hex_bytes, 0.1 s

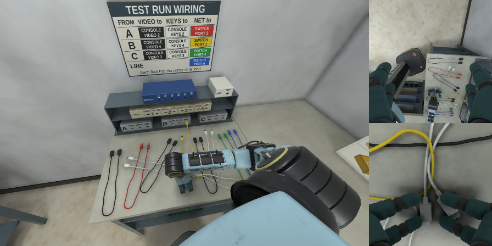R 9 646 269, 20 96 18, 19 14 -97, 23, tips 19 -19 109, 19 20 109, -19 20 109, -19 -19 109. L -494 74 99, 0 100 0, -22 0 97, 112, tips 19 66 131, 19 -66 131, -19 -66 131, -19 66 131. Base. Head -38 45. Camera 648, 0 71 71, 100 0 0

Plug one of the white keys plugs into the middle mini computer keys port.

82481D80B7E879C7E3CAD800800800800800800800800800800800800800800800800800800000800800800800800800800800800800800800800800800800800
